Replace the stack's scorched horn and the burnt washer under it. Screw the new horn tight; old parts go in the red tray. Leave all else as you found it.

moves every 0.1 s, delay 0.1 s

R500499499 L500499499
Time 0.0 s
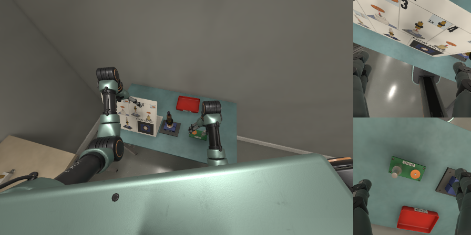C559 R540668327500600500401500489126t500425646i512574647m488574647e545628250 L426647357500600500599500511126t500575645i512426647m488426647e435612281

R500497499 L500496499
R500491499e501492501 L501491499e500491501
R501486499e501485501 L501486499e500485500
R501487499e501486501 L501487498e500485500
R501493498e501493501 L500493498
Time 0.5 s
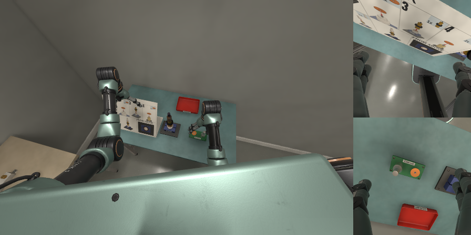C559 R540668327500600500401500489126t500425646i512574647m488574647e545629250 L427647357500600500599500511126t500575645i512426647m488426647e435613281

hold
hold
hold
R500499499
R500498499500501500500t500503500i500497500m500497500
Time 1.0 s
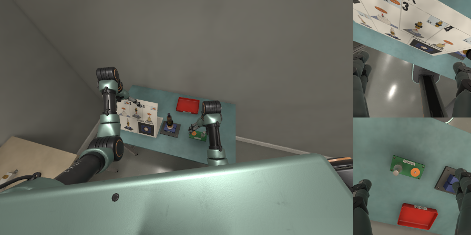C559 R540668327500600500401500489126t500425646i512574647m488574647e545628250 L426647357500600499599500511126t500575645i512426647m488426647e435612281

R501492497502507500500t500512500i500489500m500489500
R503487497504513501500i500488500m500488500 L501499498
R506488495503527501500t500510499i500489499m500489499
R508491493503541502500t500507499i500490499m500490499
R509494493503547502500t500506500i500489500m500489500
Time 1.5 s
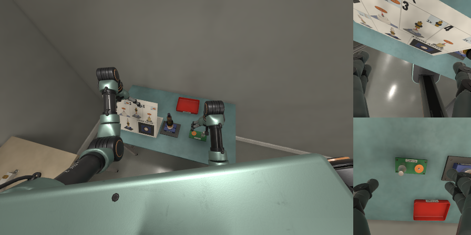C559 R542663326500600504402499521105t500438646i512560647m488560647e546628248 L426647357500600499599500511126t500575645i512426647m488426647e435612281

R509495493502548503500t500506500i500488500m500488500
R509495493502548504500t500506500i500487500m500487500
R510495493502549504500t500507500i500488500m500488500
R510495493502548505500t500508500i500495500m500495500
R509495492502548505500t500509500i500496500m500496500
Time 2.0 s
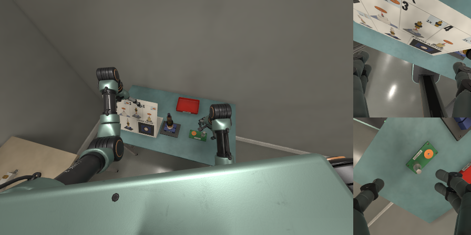C559 R546661323499600509456492589078t500447646i512543647m488543647e551629243 L426647357500600499599500511126t500575645i512426647m488426647e435612282

R509495492501548505500t500509500
R509495493500548505500t500499500i500497500m500497500
R509495493499548506500t500508500i500490499m500490499
R509495493499549506500t500504500i500499500m500499500
R510495493499549505500t500509500i500495500m500495500
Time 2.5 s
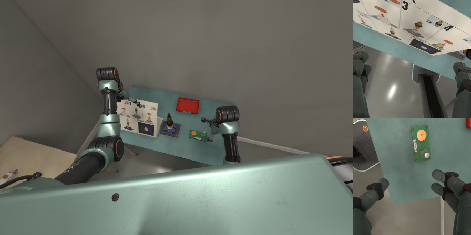C559 R551659319499599511543491590063t500456646i512536646m488536646e560629239 L426647357500600499599500511126t500575645i512426647m488426647e435612282

R510496493499548505500t500501500i500504501m500504501
R509495493499547505500
R509495493499549506500i500504500m500504500
R509495493500549506500
R509495493499549505500
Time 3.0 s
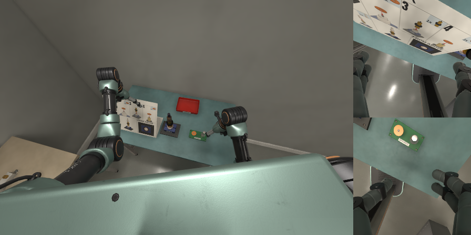C559 R556656316498599510598500521063t500460646i512539647m488539647e571628238 L426647357500600499599500511126t500575645i512426647m488426647e435612282

R509495493499548505500
R509495494499545505500
R507496494499537505500
R505497495499528504500
R503498497500516502500
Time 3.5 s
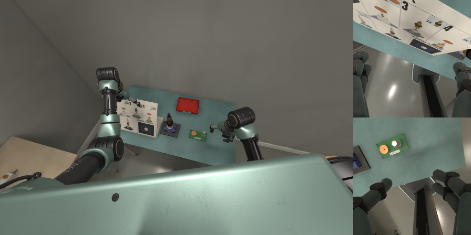C559 R560654313497599510583508445064t500459646i512540647m488540647e584625236 L426647357500600499599500511126t500575645i512426647m488426647e435612282

hold
hold
hold
hold
hold
R500498498
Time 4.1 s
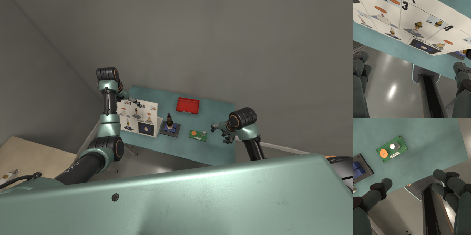C559 R561654313497599511578509438064t500459646i512540647m488540647e587624236 L426647357500600499599500511126t500575645i512426647m488426647e435612282

hold
hold
hold
B502501503
B507504513
B515509528
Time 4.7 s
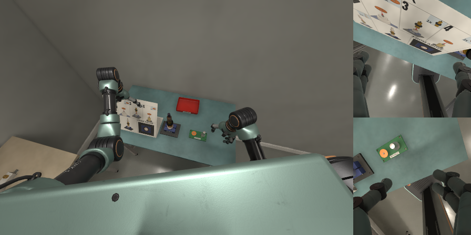C559 R561654313497599511578509438064t500459646i512540647m488540647e587624236 L426647357500600500599500511126t500575645i512426647m488426647e435612282

B522514544
B529519556
B533522565
B536524569
B535524570
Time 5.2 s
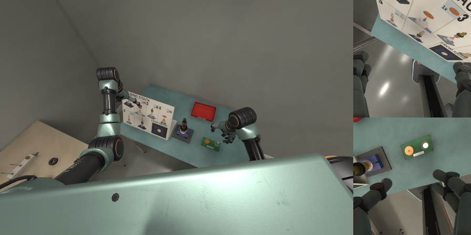C559 R560654313497599511578509438064t500459646i512540647m488540647e585624236 L426647358499600499599501511126t500575645i512426647m488426647e434612282

R500499496500500500500 B534523567
B529519558
B523515547
B516510533
B508505517
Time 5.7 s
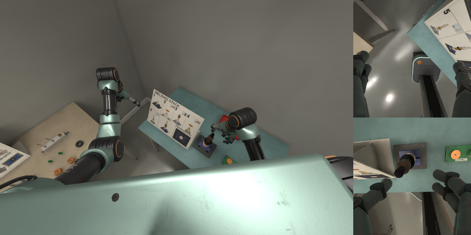C560 R561654312497599510578508438064t500459646i512540647m488540647e588624234 L427648356500600499599500511126t500575645i512426647m488426647e436612280

R504499497
hold
hold
hold
hold
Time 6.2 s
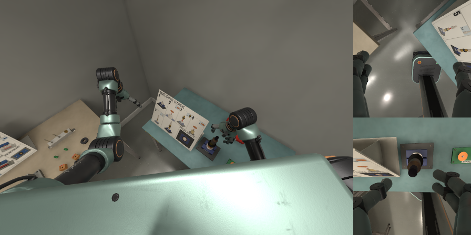C559 R561654313497599510578509438064t500459646i512540647m488540647e586624237 L426647357500600500599501511126t500575645i512426647m488426647e434612282

hold
hold
hold
hold
R501501498t500501500i500499500m500499500
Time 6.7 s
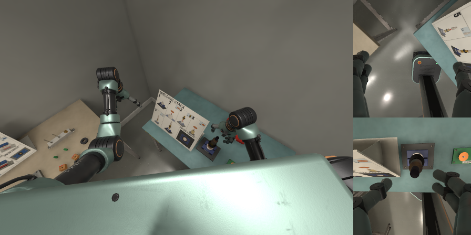C559 R561654313497599510578509438064t500459646i512540647m488540647e587624236 L427647357500600499599500511126t500575645i512426647m488426647e435612281

R500513500497503499500t500509500i500491500m500491500
R500527501494506499500t500512500i500488500m500488500
R500536502493506498500t500512500i500488500m500488500
R500538501494505498500t500512500i500488500m500488500
R500534499t500513500i500488500m500488500
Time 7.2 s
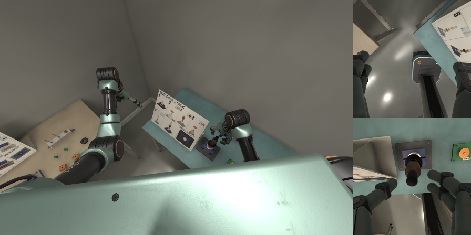C559 R561664313499600503574503432044t500469646i512530647m488530647e580626237 L426647357500600499599500511126t500575645i512426647m488426647e435612282

R501527498t500503500i500499500m500499500
R501515498500500500500t500508497i500494498m500494498
R501505498t500518493i500488496m500487496
Rt500528488i500479493m500479493
Rt500527487i500481493m500480493
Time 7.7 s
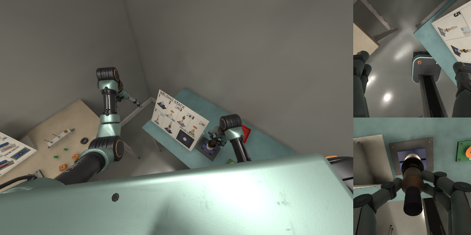C559 R561676314500600500572500431026t500478645i512521646m488521646e576627236 L426647357500600500599500511126t500575645i512426647m488426647e435612282

Rt500527487i500481493
hold
Rm500480493
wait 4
R501499498500509500500
R501499498500518500500
R501499498500520500500
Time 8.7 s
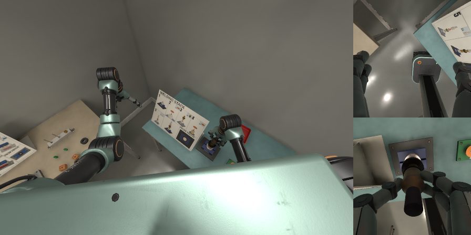C559 R561676313500600500568500427024t500479645i512520646m488521646e576627235 L426647357500600499599500511126t500575645i512426647m488426647e435612281

R501499498500520500500
R501499498500514500500
hold
hold
R501499498500496500500
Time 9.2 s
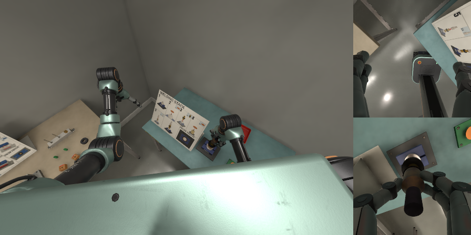C559 R561676313500600500548500412024t500479645i512520646m488521646e576627235 L426647357500600499599500511126t500575645i512426647m488426647e435612281

R501499498500487500500
R501499498500470500500
R501499497500452500500
R501499497500443500500
R501499497500441500500
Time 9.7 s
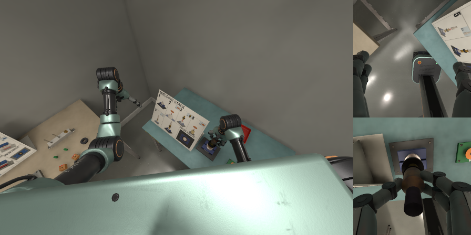C559 R561676313500600500580500441024t500479645i512520646m488520646e576627235 L427647357500600499599500511126t500575645i512426647m488426647e435612281

R501499497500442500500
R501499497500440500500
R501499497500442500500
R502499497500442500500
R502499498500441500500
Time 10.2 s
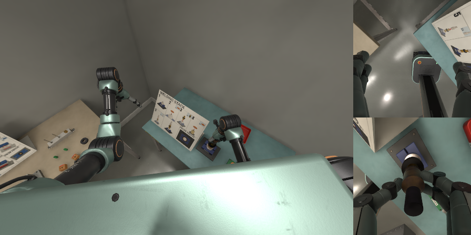C559 R561676313500600500590500543024t500479645i512520646m488520646e576627235 L427647357500600499599500511126t500575645i512426647m488426647e435612281

R502499498500440500500
R502499498500441500500
R502499498500442500500
R502499499500441500500
R502499499500441500500
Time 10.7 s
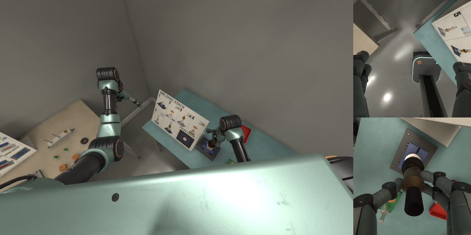C559 R561676313500600500504500600024t500479645i512520646m488521646e576627235 L427647357500600499599500511126t500575645i512426647m488426647e435612281

R502499499500442500500
R502499499500441500500
R501499499500441500500
R501499499500442500500
R501499499500442499500
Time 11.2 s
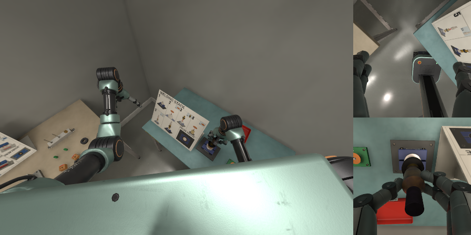C559 R562676313500600500413499549024t500479645i512520646m488521646e577626235 L426647357500600499599500511126t500575645i512426647m488426647e435612281

R501499499500442499500
R500499499500442500500
R500499499500441500500
R500499499500441499500
R500499498500442499500t500526489i500480493m500479492
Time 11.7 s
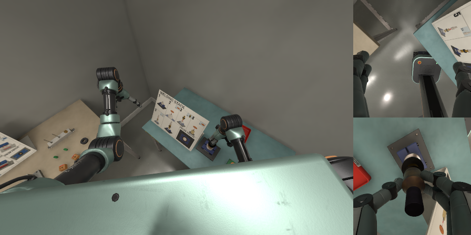C559 R562676313499600500416500446024t500479645i512520646m488521646e577626235 L426647357500600499599500511126t500575645i512426647m488426647e435612281

R500499498500442500500
R500499498500445500500
R500499498500467500500
hold
R501499498500498500500
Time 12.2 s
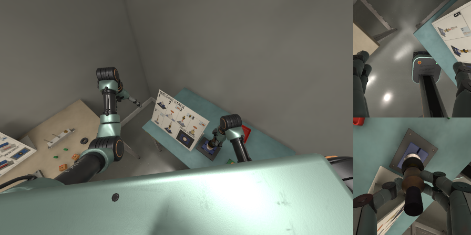C559 R561676313500600500494500400024t500479645i512520646m488520646e576627236 L426647357500600499599500511126t500575645i512426647m488426647e435612281

hold
Rt500520492i500486495m500485494
R501499498500502499500t500507498i500495499m500495499
R501499498500504499500t500499500i500501500m500501500
R501499498500509500500t500498500i500502500m500502500
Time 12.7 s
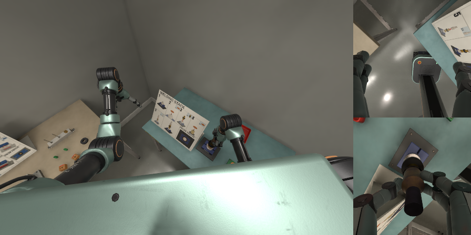C559 R562676313500600500496500400025t500478645i512520646m488521646e576627236 L426647357500600499599500511126t500575645i512426647m488426647e435612281

R501500498501516500500t500497500i500503500m500503500
R501500499501533500500i500504500m500503500
R500499499500550500500t500498500i500503500m500503500
R500499499500556500500
R500499499500557500500i500501500
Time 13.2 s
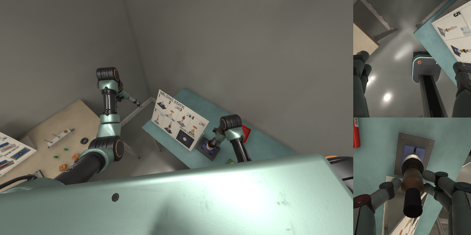C559 R562676313500600500449500414033t500474646i512524646m488524646e576627235 L426647357500600499599500511126t500575645i512426647m488426647e435612282

R500499499500558500500t500499500i500501500
R500499498500557500500i500501500
R500499498500558500500
R500499498501559500500
R500499499501557500500i500501500
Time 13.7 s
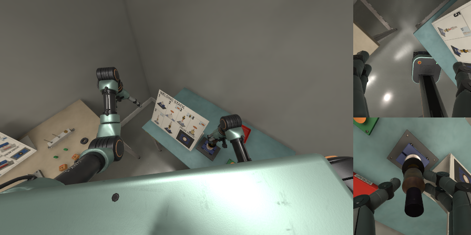C559 R562676313500600500400500505035t500473646i512525646m488526646e576627235 L426647357500600499599500511126t500575645i512426647m488426647e435612282

R500499498500558500500
R500499499500558500500m500501500
R499499499500558500500
R499499499500557501500
R499499499501557500500
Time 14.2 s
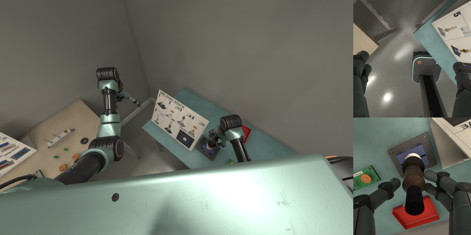C559 R562676313500600500459500591036t500473646i512526646m488526646e576627235 L426647357500600499599500511126t500575645i512426647m488426647e435612282

R500499499500557500500
R499499499500558500500
R499500499500559500500
R499500499500559500500
R500499499500559500500
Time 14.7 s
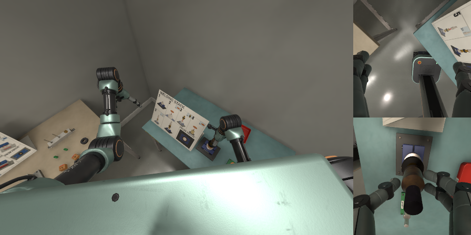C559 R561676313500600500561500579036t500473646i512526646m488526646e576627235 L426647357500600499599500511126t500575645i512426647m488426647e435612282

R500499500500557500500
R500499500501558500500
R500499499501559500500
R500499499500557500500
R500499500500558500500
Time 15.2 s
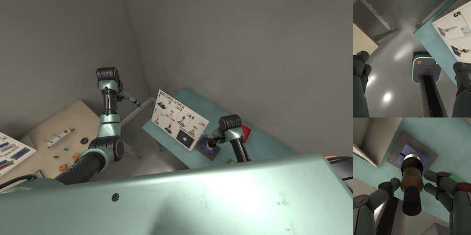C559 R561676313500600500598500482036t500473646i512526646m488526646e576627235 L426647357500600499599500511126t500575645i512426647m488426647e435612282

R500499500500558500500
R500499499500555500500
R501499499500534500500
R500499499500513500500
hold
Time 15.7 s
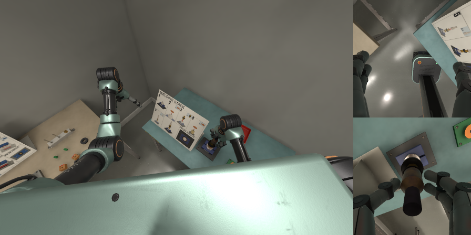C559 R561676313500600500544500410036t500473646i512526646m488526646e576627235 L426647357500600499599500511126t500575645i512426647m488426647e435612282

hold
R500500499500498500500t500504500i500497500m500496500
R500500499500495500500t500505500i500496500m500495500
R500499499500489500500t500505500
R500499499500481500500t500501500i500496500m500495500
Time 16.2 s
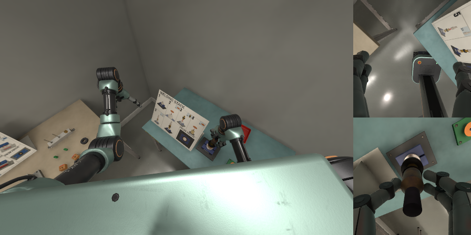C559 R561676313500600500545500411032t500475646i512524646m488524646e576627236 L426647357500600499599500511126t500575645i512426647m488426647e435612282

R500499498500465500500t500504499i500499500m500498500
R500499498500451500500t500512496i500494498m500493498
R500499498500445500500t500519493i500489496m500488496
R500499498500442500500
R500499497500442500500i500490497m500488496
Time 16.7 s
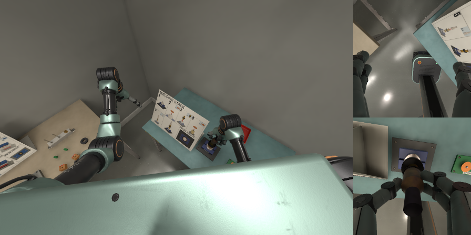C559 R561676313500600500592500462026t500478645i512520646m488521646e576627235 L426647357500600499599500511126t500575645i512426647m488426647e435612281

R501499497500441500500t500516494
R501499497500441500500i500491498
R501499497500443500500t500515495m500489497
R501499497500442500500
R502499498500443500500t500514495
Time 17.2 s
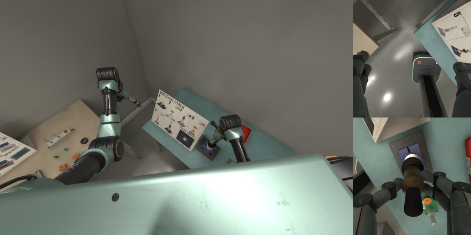C559 R561676313500600500577500564025t500478645i512520646m488521646e576627235 L426647357500600499599500511126t500575645i512426647m488426647e435612281

R502499498500441500500i500492498m500489497
R502499498500442500500t500513496m500490497
R502499499500442500500t500512496
R502499499500443500500m500490497
R502499499500443500500t500511496i500493498
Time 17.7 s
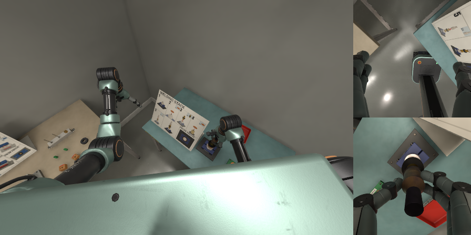C559 R561676313500600500478500598026t500479645i512521646m488521647e576627235 L426647357500600499599500511126t500575645i512426647m488426647e435612281

R502499499500442499500m500491497
R502499500500442499500
R501499500500443500500
R501499500500443500500
R501499500500442500500
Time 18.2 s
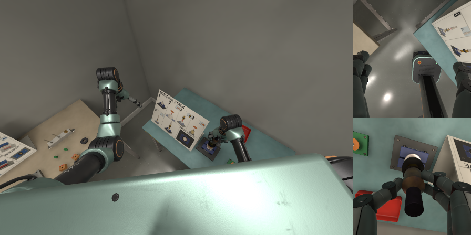C559 R562676313500600500404500527026t500479645i512521646m488522646e577627235 L426647357500600499599500511126t500575645i512426647m488426647e435612282

R500499499500442500500
R500499499500441499500
R500499499500442499500
R500499499500441500500t500508498i500495499m500493498
R500499499500442500500t500509497i500494498m500492497
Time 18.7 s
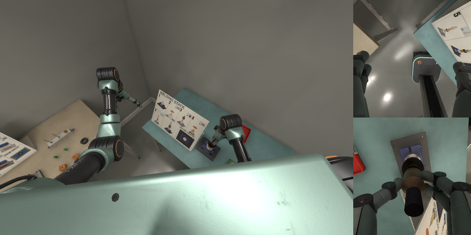C559 R562676313500600500431500428026t500479645i512521646m488522646e576627235 L426647357500600499599500511126t500575645i512426647m488426647e435612281

R500499499500445500500t500508498i500495499m500493498
R500499498500466500500t500509497i500494499m500492498
R500499498501488500500t500511496i500494498m500491497
Rt500512496i500493498m500490497
R500499498500500500500m500491497
